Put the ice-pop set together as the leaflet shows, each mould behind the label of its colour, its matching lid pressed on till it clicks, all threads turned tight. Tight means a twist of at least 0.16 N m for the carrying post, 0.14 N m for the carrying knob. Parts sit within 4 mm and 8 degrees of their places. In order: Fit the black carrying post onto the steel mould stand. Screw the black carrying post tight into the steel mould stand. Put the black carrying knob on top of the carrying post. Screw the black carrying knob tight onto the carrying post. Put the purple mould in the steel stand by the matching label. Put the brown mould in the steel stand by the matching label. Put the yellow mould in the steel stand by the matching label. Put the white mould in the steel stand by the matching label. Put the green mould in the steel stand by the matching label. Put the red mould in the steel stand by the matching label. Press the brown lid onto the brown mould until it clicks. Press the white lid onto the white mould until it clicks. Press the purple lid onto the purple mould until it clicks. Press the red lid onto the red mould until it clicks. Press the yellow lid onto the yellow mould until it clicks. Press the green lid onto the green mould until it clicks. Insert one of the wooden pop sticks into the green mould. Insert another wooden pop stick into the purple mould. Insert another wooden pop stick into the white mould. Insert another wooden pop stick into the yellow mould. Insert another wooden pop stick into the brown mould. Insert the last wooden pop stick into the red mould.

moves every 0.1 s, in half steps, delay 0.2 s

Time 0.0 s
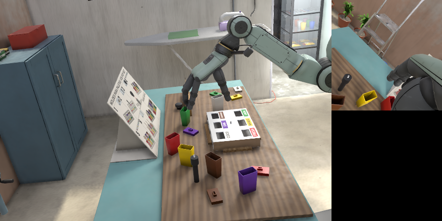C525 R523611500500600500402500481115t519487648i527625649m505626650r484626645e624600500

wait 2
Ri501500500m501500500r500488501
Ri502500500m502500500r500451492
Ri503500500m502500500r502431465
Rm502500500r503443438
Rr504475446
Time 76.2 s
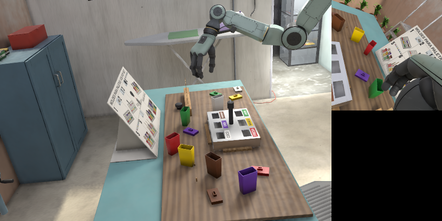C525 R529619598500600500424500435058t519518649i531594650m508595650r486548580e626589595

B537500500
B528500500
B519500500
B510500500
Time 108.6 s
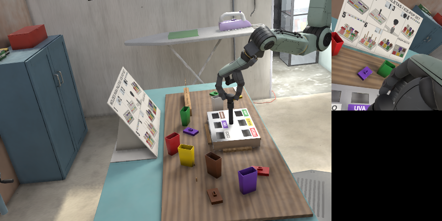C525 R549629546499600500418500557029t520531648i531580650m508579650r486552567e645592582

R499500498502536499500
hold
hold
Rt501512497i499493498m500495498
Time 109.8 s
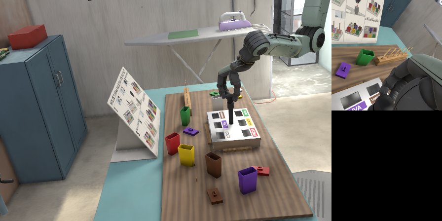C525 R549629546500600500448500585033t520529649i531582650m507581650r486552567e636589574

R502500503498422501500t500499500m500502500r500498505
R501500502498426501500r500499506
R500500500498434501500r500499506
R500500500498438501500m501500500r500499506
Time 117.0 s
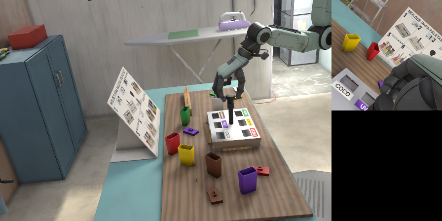C525 R549630546501600501401501487041t520526649i531586650m508586650r486548579e654592589

R498500501500442500500
R498500501497442500500
R498498501497440500500
R498498501499438498500
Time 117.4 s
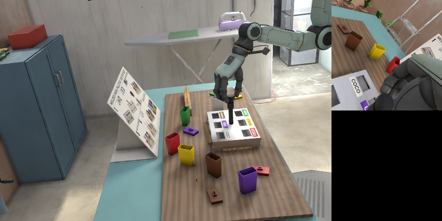C525 R549630546500600501413501450041t520526649i531586650m508586650r486548579e653592589

R498500501500432497500
R500502500499430498500
R498500501499424498500
R498500501502416499500
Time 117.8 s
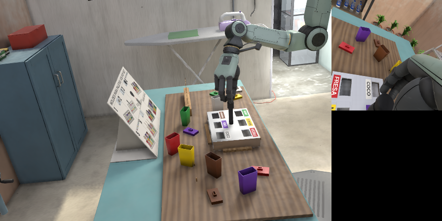C525 R549630547500600500452500412041t520526649i531586650m508586650r486548579e644592588

R497500500502410499500
R499500498500408497500
R499498498500430497500
R500498500500468497500
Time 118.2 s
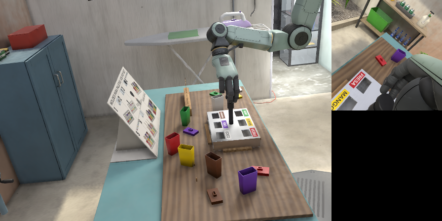C525 R549630547499600500515500401041t520526649i531586650m508586650r486548579e626588586

hold
hold
Rt500501500i500498500m500499500
Rt500505500i500494500m500496500
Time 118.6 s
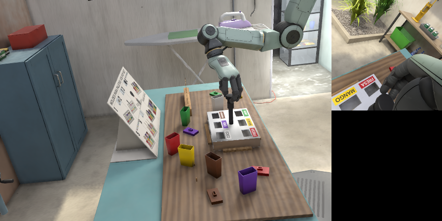C525 R549630546500600500537500407041t520526649i531586650m508586650r486548580e617585585

Rt500506500i500493500m500494500
Rt500505500i500494500m500494500
Rt500500499i499497499m500499499
R501500502500510500500t500506498i499495498m500497498r500500499
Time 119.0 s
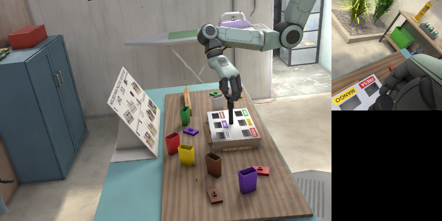C525 R549630546500600500537500407032t520530649i531581651m508582650r486548580e617585585

R498502501500524500500t501513497i499493498m500495498r500500496
R500500500500554500500t502516497i499492498m500493498
R501500502501582502500r500500496
R501500502501588502500i498491498r500500497
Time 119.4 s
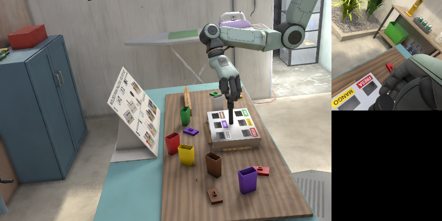C525 R549630546501600500524500403030t519532648i531580650m508581650r486549577e619586585

R503500500501586502500r500500497
R502500499501580502500r500501497
R500500500500572503500
R501500502500568503500r500501497
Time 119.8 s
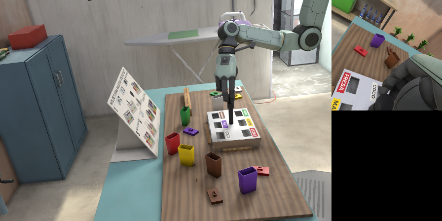C525 R549630546501600501459501409030t519532649i531580650m508582650r486549573e637591587

R501500502501564502500
R500500500501560502500r500501497
R500500500501558502500
R501500502501558502500
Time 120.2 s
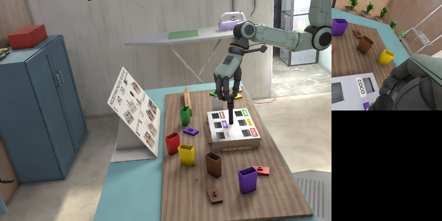C525 R549630546501600500420501440030t520532649i531580650m508581650r486550569e650592588

R501500502501558502500
R500500500500558500500
R500500500500560500500
R501500502501562502500
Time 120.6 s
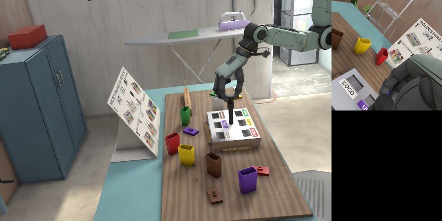C525 R549630546500600500402500480030t520532649i531580650m508581650r486551568e655592589

R500500500501562502500r500501499
R500500500502562499500
R500500500502568499500
R498500501500574500500
